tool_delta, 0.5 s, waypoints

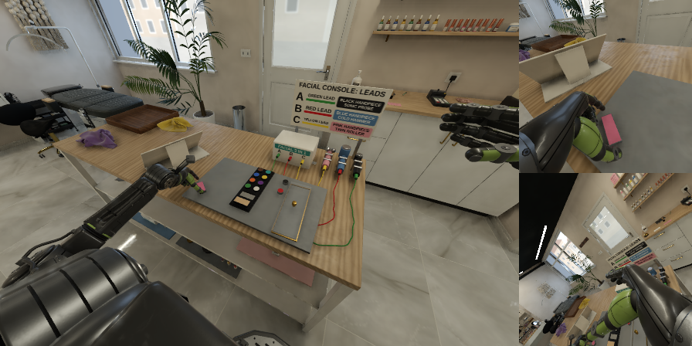R 287 109 221, -87 10 48, 47 -10 88, 96, tips 15 -12 123, 21 106 124, 4 106 125, -13 107 122, -28 104 102. L -264 523 543, 41 89 21, 45 0 -89, 53, tips 15 0 124, 15 -93 125, 7 -44 74, -10 -40 66, -21 -39 60. Base. Camera 571, 0 65 76, 100 0 0

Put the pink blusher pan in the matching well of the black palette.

R500500500500500500500 L495498516501500499483t500489500i500509500m499500500r500500500l500499500 B500500500
